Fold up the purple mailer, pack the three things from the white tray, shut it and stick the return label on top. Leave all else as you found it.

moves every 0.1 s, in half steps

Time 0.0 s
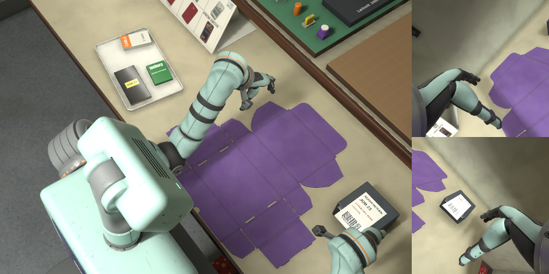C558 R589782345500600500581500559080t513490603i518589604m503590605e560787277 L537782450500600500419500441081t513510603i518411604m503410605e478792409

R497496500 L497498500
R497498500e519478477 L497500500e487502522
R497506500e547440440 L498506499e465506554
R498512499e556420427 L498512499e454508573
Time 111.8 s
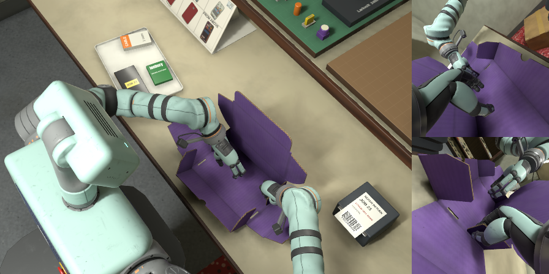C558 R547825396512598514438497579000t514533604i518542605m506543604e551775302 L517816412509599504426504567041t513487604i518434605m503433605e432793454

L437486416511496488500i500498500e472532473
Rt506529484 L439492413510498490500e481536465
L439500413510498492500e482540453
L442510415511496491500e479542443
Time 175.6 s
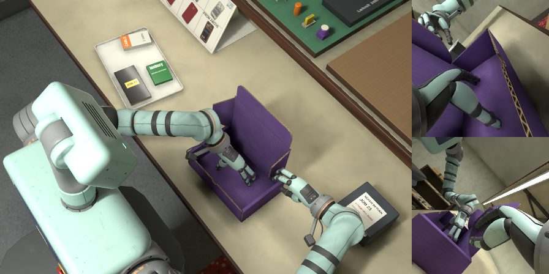C558 R552800394453569554454428552023t513522604i518557606m504559606e538793307 L523828416504600499412504548081t512511603i518411604m503410605e433801444

R571500482m500499500 L499496502t502496501
R561498489m500498500 L499476502
R532496496m500497500 L498454499
L495448497t500501500m500501499
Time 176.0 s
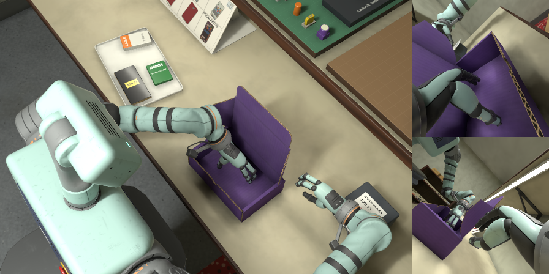C558 R565800391452569554454428552022t513522604i518557606m504558606e543787311 L523823416503600498412503548081t514507604i518411604m504409606e434799446

R495494497 L494466498t499503500
Lm500501499
hold
L500498500
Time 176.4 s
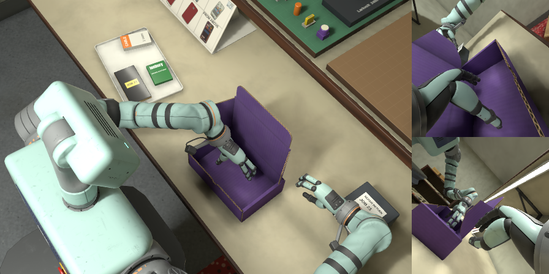C558 R565800391453570554454428552022t513522604i518557606m504556606e543787310 L523819416503600499412503548081t513510603i518411604m504410605e435798447

hold
hold
hold
R497496498
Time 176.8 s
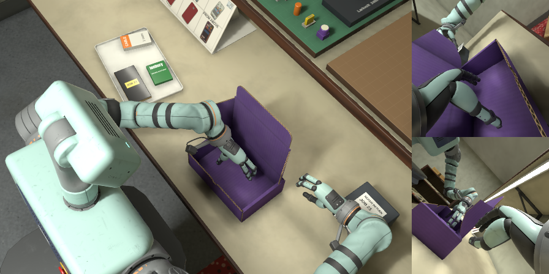C558 R565800391453570554454428552022t513522604i518557606m504556606e543787310 L523819416503600498412503548081t513510603i518411604m504410605e435798447

R497498498
hold
hold
hold
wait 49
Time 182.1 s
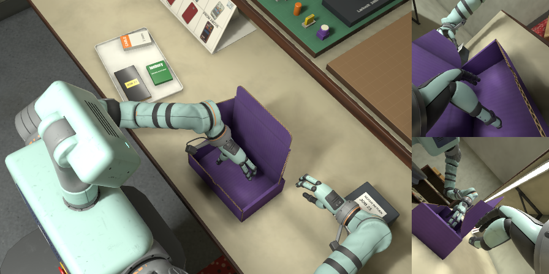C558 R565800391453570554454428552022t513522604i518557606m504556606e543787310 L523819416503600498412503548081t513510603i518411604m504410605e435798447

L468460511500498500500t500494501i500506501m500505500
L436428526500494500500
L418430543500490500500m500505500e439474548
L410446559499486502500t500496501i500502500m500501500e423474544
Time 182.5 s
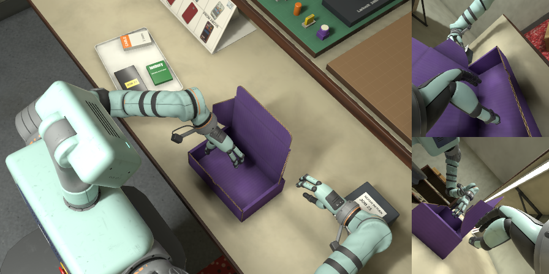C558 R565800391453569554454428552022t513522604i518557606m504556606e543787310 L512809421503600499410504544076t513505604i518417605m504415605e426794455

L408464572499480502500t500491501i500505501m500502500e406474537
L410480579500476503500t500499500i500501500m500502500e394474526
R498496499 L414494584500472503500t500502500i500499500e390476511
L416504588500468503500e390480496
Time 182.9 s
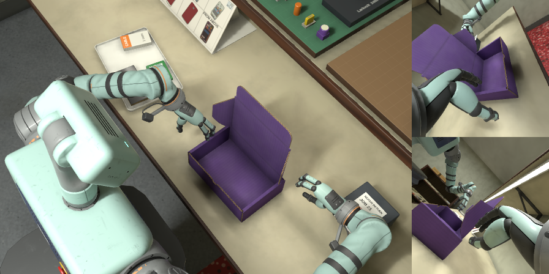C558 R565800391453570554454428552022t513522604i518557606m504556606e543787310 L493804438503600499404503527071t513501605i518419606m504417605e403788460

L417512591500464503500e395482485
L420516593500462503500e404484477
L423518592500460503500e416488470
L424520594500460503500e428490467
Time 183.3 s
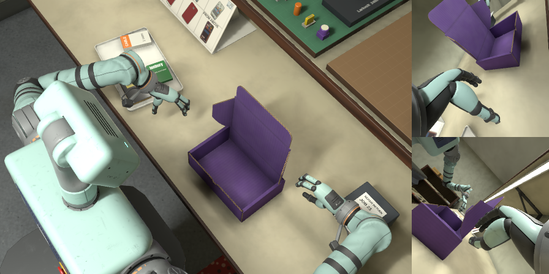C558 R565800391453570554454428552022t513522604i518557606m504556606e543787310 L475807459502600499400502500074t513504605i518418605m504417605e382785455

L426522595503460502500e441492466
L426522595503460502500e450496467
L426522595500462503500e462498471
L426522595500466503500e473498476
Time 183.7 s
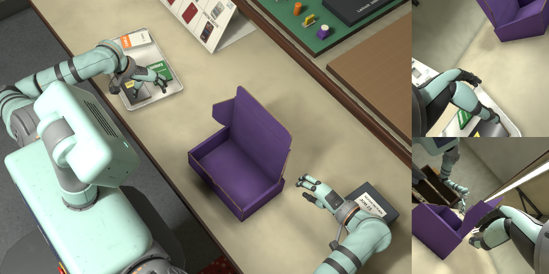C558 R565800391453570554454428552022t513522604i518557606m504556606e543787310 L459813480501600499404501471074t513504605i518418605m504417605e370784448

L426522595503470502500e479498481
L429522587503474502500e486500488
L455514554502484501500
hold
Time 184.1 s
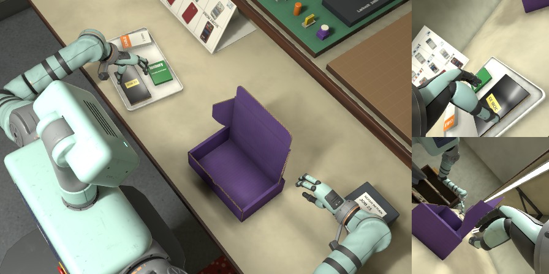C558 R565800391453570554454428552022t513522604i518557606m504556606e543787310 L446817497501600499411500454074t513504605i518418605m504417605e367784445

hold
L500496497
hold
hold
hold
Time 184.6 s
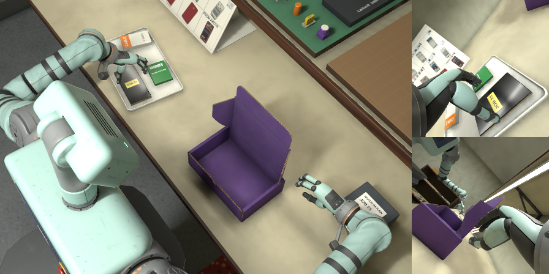C558 R565800391453570554454428552022t513522604i518557606m504556606e543787310 L446817497500600500411500454074t513504605i518418605m504417605e367784445

L500496497
hold
hold
L502514497t500499500
L502532497t500497500i500502500m500502500
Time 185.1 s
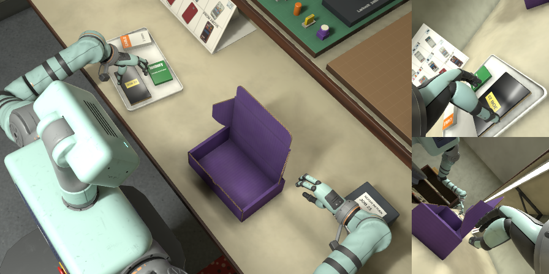C558 R565800391453570554454428552022t513522604i518557606m504556606e543787310 L446819497500600500411500454074t513504605i518418605m504417605e367785444

L501532498t500499500i500501500m500501500
L500526497t500497500i500502500m500502500
L500520497t500501500i500499500m500499500
L498514499
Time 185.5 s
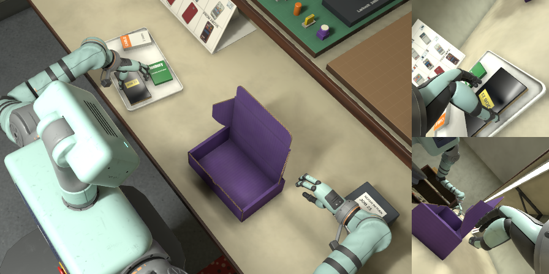C558 R565800391453570554454428552022t513522604i518557606m504556606e543787310 L447825497500600500411500454071t513502605i518419606m504419605e369788442

L498510499t500501500m500499500
hold
hold
hold
Li500501500m500502500
